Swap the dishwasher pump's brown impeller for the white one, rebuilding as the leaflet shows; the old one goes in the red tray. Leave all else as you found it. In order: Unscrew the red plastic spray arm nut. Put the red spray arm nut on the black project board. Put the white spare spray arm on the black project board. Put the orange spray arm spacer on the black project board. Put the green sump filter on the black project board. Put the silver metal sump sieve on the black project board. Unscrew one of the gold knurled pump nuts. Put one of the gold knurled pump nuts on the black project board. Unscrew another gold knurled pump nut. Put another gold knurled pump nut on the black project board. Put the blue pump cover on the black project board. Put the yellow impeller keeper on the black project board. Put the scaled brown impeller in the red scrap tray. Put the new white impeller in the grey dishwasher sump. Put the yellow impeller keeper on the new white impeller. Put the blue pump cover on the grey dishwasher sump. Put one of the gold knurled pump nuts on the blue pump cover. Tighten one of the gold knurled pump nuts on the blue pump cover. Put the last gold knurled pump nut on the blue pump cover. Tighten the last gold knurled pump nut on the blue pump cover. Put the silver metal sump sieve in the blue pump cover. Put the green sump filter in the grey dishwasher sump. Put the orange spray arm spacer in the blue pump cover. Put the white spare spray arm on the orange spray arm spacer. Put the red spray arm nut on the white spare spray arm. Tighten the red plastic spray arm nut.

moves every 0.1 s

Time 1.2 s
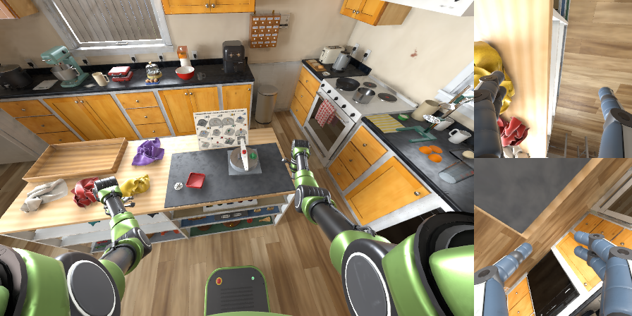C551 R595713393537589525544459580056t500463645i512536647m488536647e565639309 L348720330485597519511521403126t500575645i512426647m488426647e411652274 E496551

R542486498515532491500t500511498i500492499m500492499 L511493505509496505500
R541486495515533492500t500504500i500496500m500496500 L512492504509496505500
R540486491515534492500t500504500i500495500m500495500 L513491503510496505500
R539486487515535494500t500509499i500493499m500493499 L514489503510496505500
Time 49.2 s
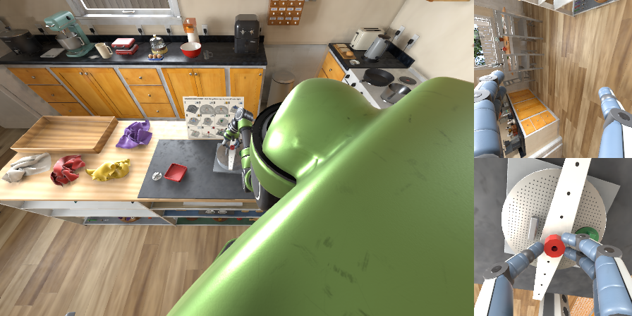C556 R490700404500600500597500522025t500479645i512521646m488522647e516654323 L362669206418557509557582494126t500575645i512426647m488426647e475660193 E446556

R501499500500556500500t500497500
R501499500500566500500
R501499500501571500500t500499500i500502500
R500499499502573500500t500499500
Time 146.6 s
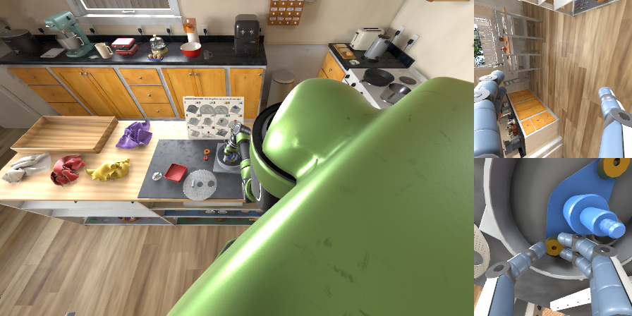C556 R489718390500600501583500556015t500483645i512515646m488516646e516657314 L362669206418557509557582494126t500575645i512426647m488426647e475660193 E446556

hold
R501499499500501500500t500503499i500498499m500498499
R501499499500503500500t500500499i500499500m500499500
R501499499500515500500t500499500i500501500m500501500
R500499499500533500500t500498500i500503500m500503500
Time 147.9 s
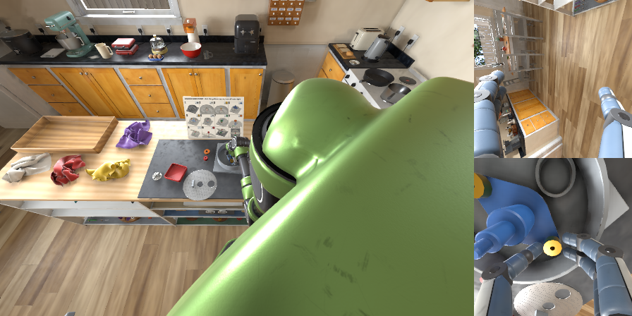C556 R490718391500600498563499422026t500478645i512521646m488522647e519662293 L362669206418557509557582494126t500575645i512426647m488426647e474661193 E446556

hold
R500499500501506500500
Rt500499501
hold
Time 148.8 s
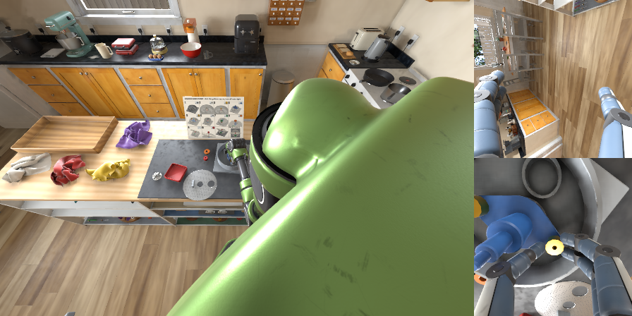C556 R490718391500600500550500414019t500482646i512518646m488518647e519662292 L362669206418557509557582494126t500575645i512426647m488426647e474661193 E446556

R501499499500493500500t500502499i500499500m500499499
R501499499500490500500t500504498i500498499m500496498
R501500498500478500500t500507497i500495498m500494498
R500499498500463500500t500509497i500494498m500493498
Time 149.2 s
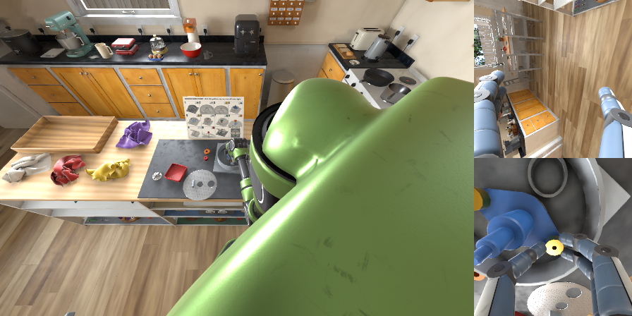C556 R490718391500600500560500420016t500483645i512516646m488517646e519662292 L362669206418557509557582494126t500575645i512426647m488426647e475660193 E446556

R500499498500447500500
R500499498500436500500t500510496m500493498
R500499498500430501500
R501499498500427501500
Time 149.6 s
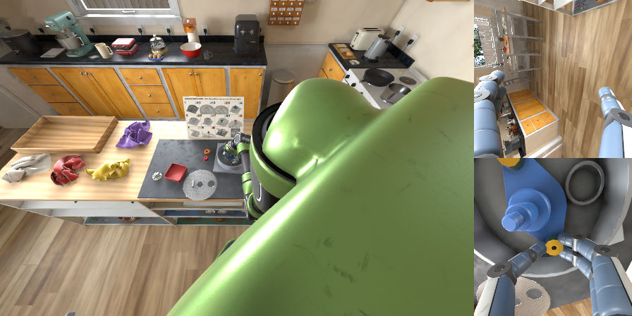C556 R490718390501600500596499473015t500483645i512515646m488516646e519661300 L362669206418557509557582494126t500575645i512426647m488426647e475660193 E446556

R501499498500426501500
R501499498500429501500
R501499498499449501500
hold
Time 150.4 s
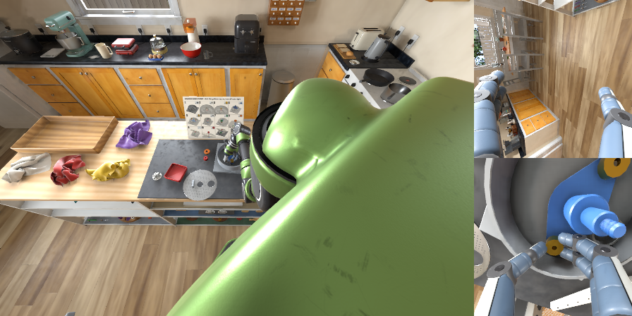C556 R490718390500600501583500556015t500483645i512516646m488516646e517657314 L362669206418557509557582494126t500575645i512426647m488426647e475660193 E446556

R501499499499501500500t500504499i500498499m500497499
R501499499500503500500t500501500i500499500m500499500
R501499499500515500500t500499500i500501500m500501500
R501499499500533500500t500498500i500503500m500503500
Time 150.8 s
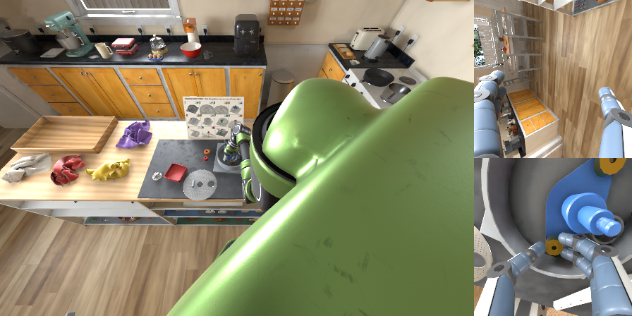C556 R490718390500600500587500549018t500482646i512516646m488517647e517658314 L362669206418557509557582494126t500575645i512426647m488426647e475660193 E446556

R500499500500552500500t500497500i500504500m500504500
R500499500500564500500t500497500i500504500m500504500
R500499500501570500500t500498499
R500499499501573501500
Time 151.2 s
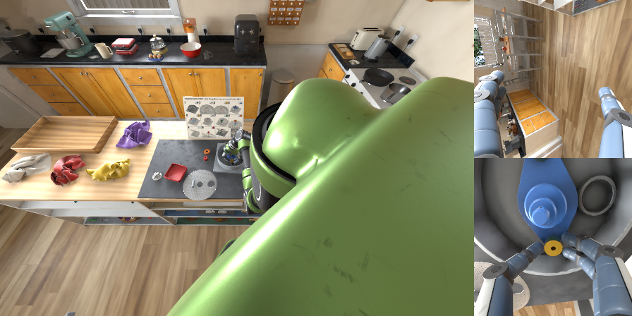C556 R490718390501600499598499481025t500478645i512521646m488521647e518660304 L362669206418557509557582494126t500575645i512426647m488426647e474660193 E446556

R500499499501573501500t500499500
R500499500501572501500i500501500
R500498501502561501500
R500498501503539500500
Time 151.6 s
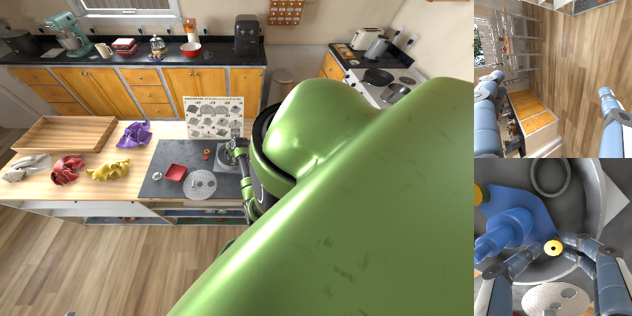C556 R490718391500600499557499418027t500477645i512521646m488521647e519662293 L362669206418557509557582494126t500575645i512426647m488426647e474661193 E446556

R500498500502519500500
hold
hold
hold
R501500499500499500500t500503500i500497500m500496500
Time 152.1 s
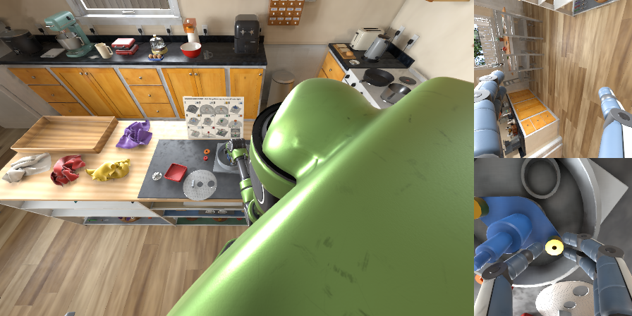C556 R490717391500600500549500413027t500477645i512522646m488521647e519662291 L362669206418557509557582494126t500575645i512426647m488426647e474661193 E446556

R501500499500498500500t500505500i500496500m500495500
R501500499500496500500i500496500m500495500
R500499499500495500500t500505500i500496500m500495500
R500499499500493500500t500500501i500496500m500499500
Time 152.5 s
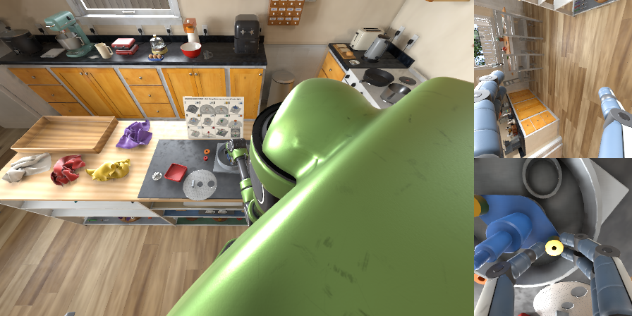C556 R490718391500600500551500414019t500482645i512518646m488517647e519662292 L362669206418557509557582494126t500575645i512426647m488426647e474660193 E446556

R500499499500490500500t500501499i500500501m500498499
R501499499500478500500t500504498i500498499m500496498
R501499499500463500500t500508497i500496498m500494498
R500499499500447500500
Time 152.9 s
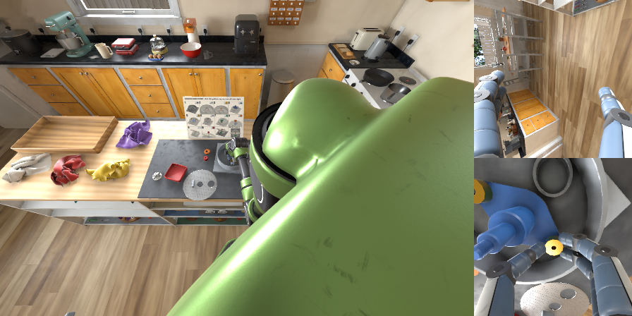C556 R490718391500600500569500427016t500482645i512516646m488516646e519662293 L362669206418557509557582494126t500575645i512426647m488426647e475660193 E446556

R500499498500436500500
R500499498500429501500t500508497i500496499m500494498
R501499498500426501500t500509497
R501499498500426501500
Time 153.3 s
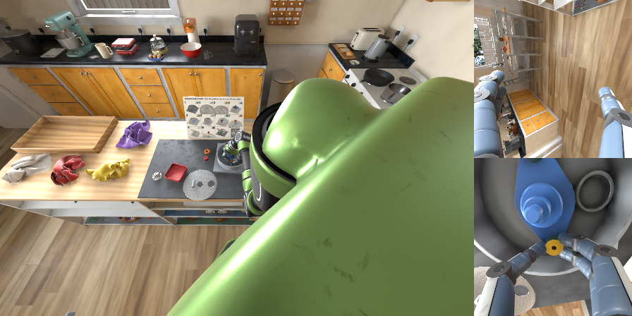C556 R490718390501600501600499494015t500483645i512516646m488516646e518660303 L362669206418557509557582494126t500575645i512426647m488426647e475660193 E446556

R501498498499430501500i500495498
R501498498499449501500
hold
R501499499499489500500
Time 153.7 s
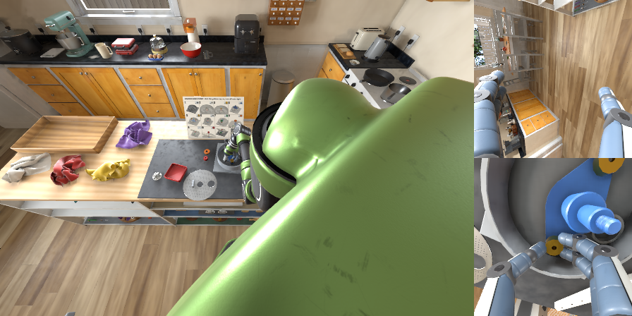C556 R490718390500600501586500552015t500483645i512516646m488516646e517658313 L362669206418557509557582494126t500575645i512426647m488426647e475660193 E446556

Rt500508497i500496499
Rt500506498i500498499m500496499
hold
R500499499500501500500t500503499i500499499m500498499
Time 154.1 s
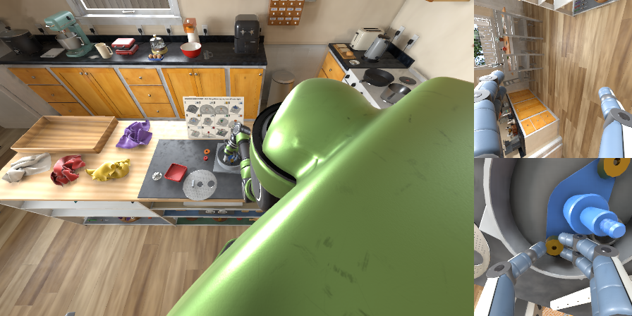C556 R490718390500600500583500556016t500483645i512516646m488516647e517657314 L362669206418557509557582494126t500575645i512426647m488426647e475660193 E446556

R501499499500503500500t500501500i500499500m500499500
R501499499500514500500t500499500i500501500m500501500
R501499500500533500500t500497500i500502500m500502500
R500499500500552500500t500496500i500504500m500504500
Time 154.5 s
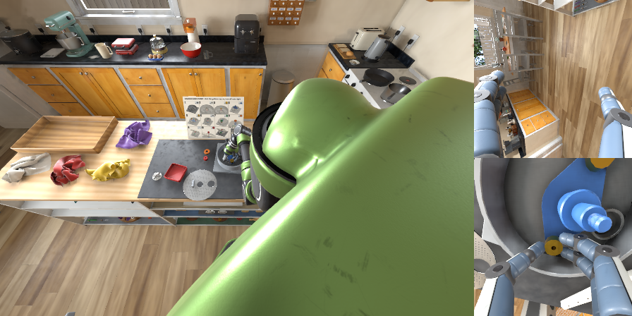C556 R490718390501600500593499537020t500480645i512518646m488518647e517658312 L362669206418557509557582494126t500575645i512426647m488426647e475660193 E446556

R500499499500564500500
R500499499501570501500
R500499499501573501500m500502500
R500499500501573501500i500501500
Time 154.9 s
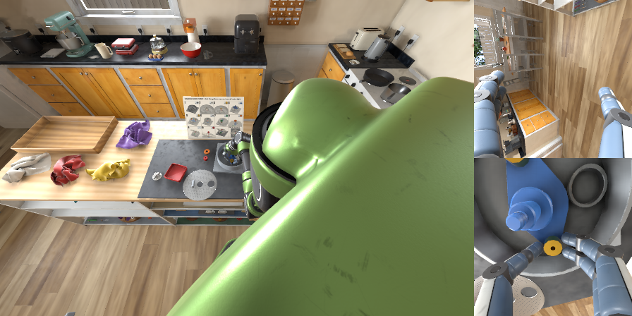C556 R490718390501600499592499460025t500478645i512520646m488521647e518661300 L362669206418557509557582494126t500575645i512426647m488426647e474660193 E446556

R500498500501572500500t500499500
R500498501502561500500m500501500
R500498501503539500500i500501501
hold
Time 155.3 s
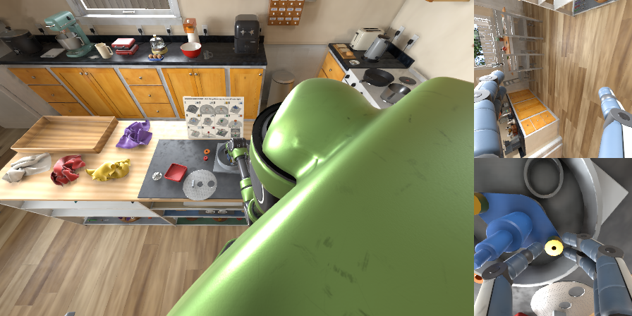C556 R490717391500600500551500414027t500477645i512522647m488522647e519662292 L362669206418557509557582494126t500575645i512426647m488426647e475661193 E446556

Ri500501500
R500499499
hold
hold
Rt500503500i500497500m500496500
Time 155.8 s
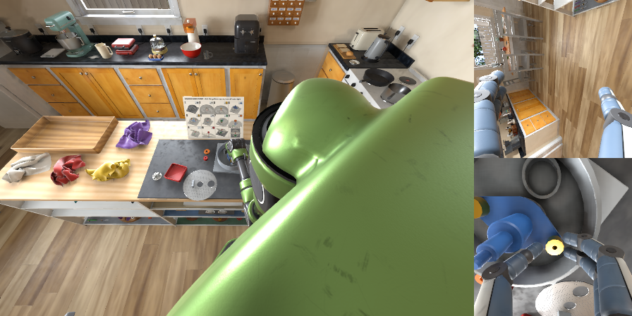C556 R490717391500600501549500413028t500477645i512522646m488522647e519662291 L362669206418557509557582494126t500575645i512426647m488426647e474661193 E446556

R501500499500498500500t500505500i500496500m500494500
R501500499500496500500t500505500i500496500
R501500499500495500500t500505500i500496500m500494500
R501499499500493500500t500504500i500496500m500499500
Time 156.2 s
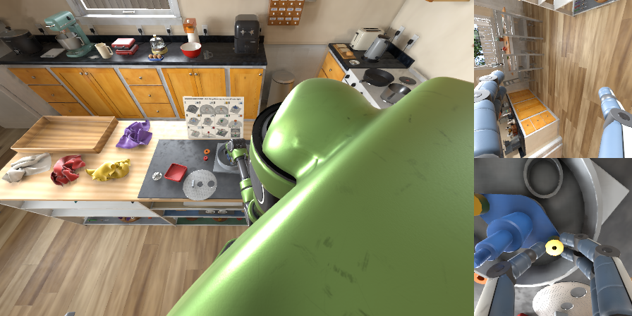C556 R490718391500600501553500415018t500482646i512517646m488517647e519662292 L362669206418557509557582494126t500575645i512426647m488426647e474660193 E446556

R501499499500490501500t500500499i500496500
R501499499500478500500t500504498i500498499m500495498
R500499499500464500500t500509496i500496498m500491497
R500499499500447500500m500492497
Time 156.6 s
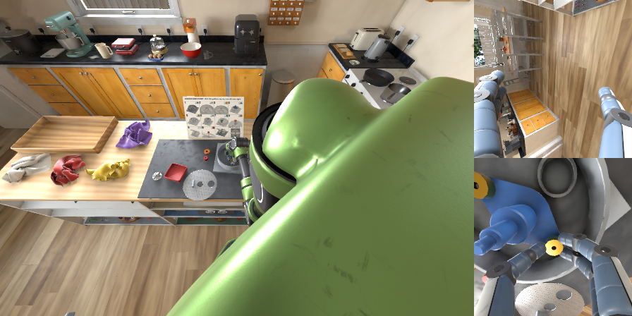C556 R490718391501600500569500427016t500482645i512516646m488516647e519662293 L362669206418557509557582494126t500575645i512426647m488426647e475660193 E446556

R500499498500436500500t500510496i500496498
R500499498500429501500t500509497i500496499
R500499498500427501500t500510497i500495499m500492498
R501499498499426501500t500511496i500494498m500491497
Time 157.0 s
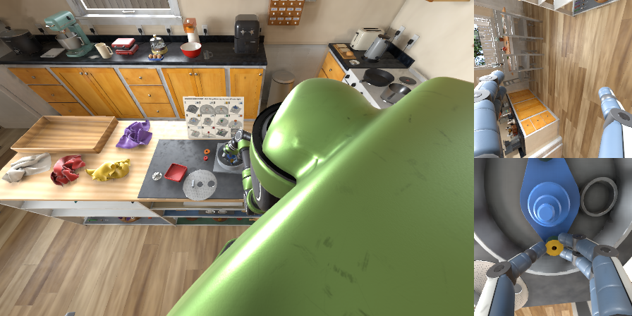C556 R490718390501600501600499504015t500483645i512516646m488516647e518660303 L362669206418557509557582494126t500575645i512426647m488426647e475660193 E446556

R501498498499430501500t500511496
R501497498499449501500
hold
R501496499499489500500
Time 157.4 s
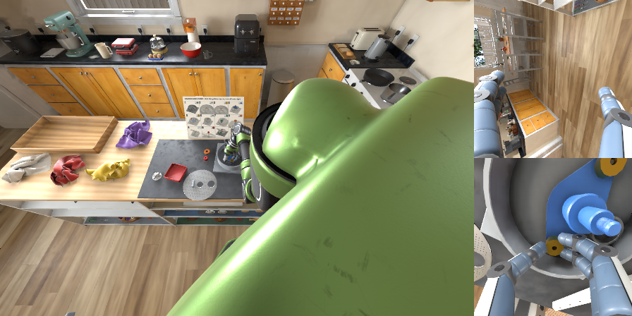C556 R490717390499600501584500555015t500484645i512515646m488516647e517658313 L362669206418557509557582494126t500575645i512426647m488426647e475660192 E446556

Rt500509497i500495498m500492497
Rt500507498i500497499m500493498
hold
hold
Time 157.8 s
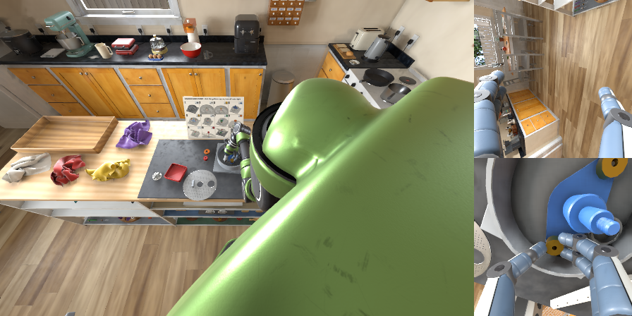C556 R490717390500600500583500556015t500483645i512516646m488516647e517657314 L362669206418557509557582494126t500575645i512426647m488426647e475660193 E446556

R500492499
R500485498
R499477495500502500500t500506498m500493498
R498475488500505500500
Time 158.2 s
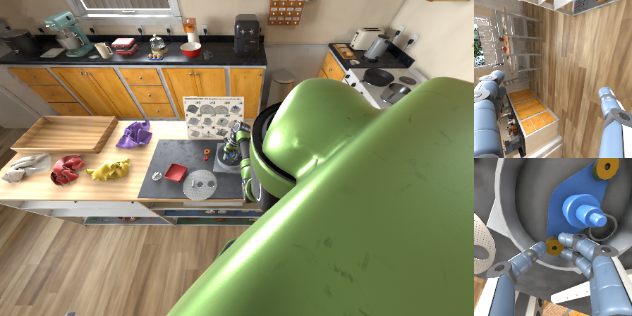C556 R489712389500600500583500555015t500483645i512516646m488516647e517657314 L362669206418557509557582494126t500575645i512426647m488426647e475660193 E446556

R494480474500510500500
R490489458500515500500i500497499
R486500446500520500500
R485510440500522500500
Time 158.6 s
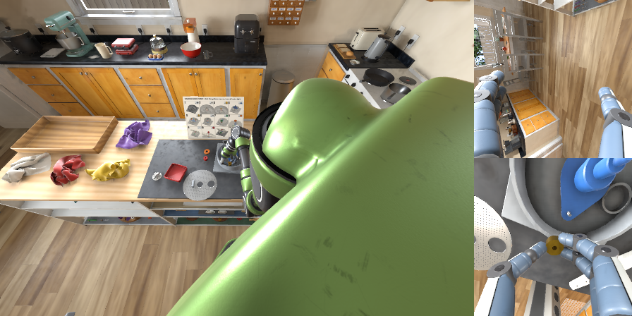C556 R486709376500600500592500540015t500483645i512516646m488516647e518661302 L362669206418557509557582494126t500575645i512426647m488426647e475660193 E446556

R487525448500523500500
R491538461500522500500
R495545477500518500500
R498544489500514501500
